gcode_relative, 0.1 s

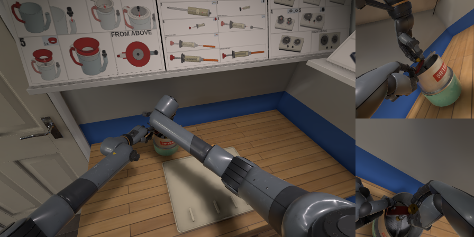R 741 -173 171, 0 1 -100, 95 -31 0, 28, tips 17 25 124, 26 69 125, 6 69 124, -13 42 57. L 722 -72 120, 32 -34 -88, -61 64 -47, 0, tips 35 -77 94, 29 -110 121, 6 -40 65, -13 -37 60. Base. Camera 145 -28 743, 71 -25 -66, -33 -94 0

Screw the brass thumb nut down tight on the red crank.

T1 G91 G1 X-0.7 Y-0.4 Z-0.1 A-0.2 B-0.1 C11.0 S25.8
T1 M100 (thumb) -0.4 4.6 0.0
T1 M100 (index) 0.0 -4.0 0.0
T1 M100 (middle) 0.0 -2.7 0.0
T1 M100 (ring) 0.0 -0.3 4.6
